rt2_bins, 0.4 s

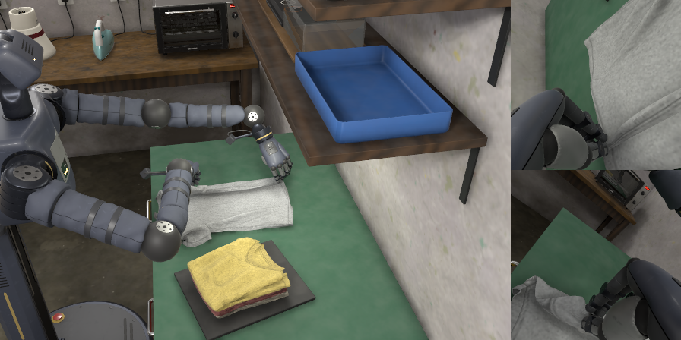R 444 103 853, 5 25 -97, 16 95 26, 2, tips 15 35 125, 19 52 126, 4 51 126, -12 47 122, -28 49 109. L 754 99 836, 27 13 -95, -21 97 7, 0, tips 14 -40 125, 20 -53 126, 4 -47 125, -13 -47 122, -28 -49 109. Base. Camera 387 -1309 1856, 17 81 -56, 98 -22 -2

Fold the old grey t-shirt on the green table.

0 127 121 115 130 127 128 255 128 128 128 128 128 128 128 128 128 128 128 128 128 128 128 127 124 122 130 130 128 254 128 128 128 128 128 128 128 128 128 128 128 128 128 128 128 128 128 128
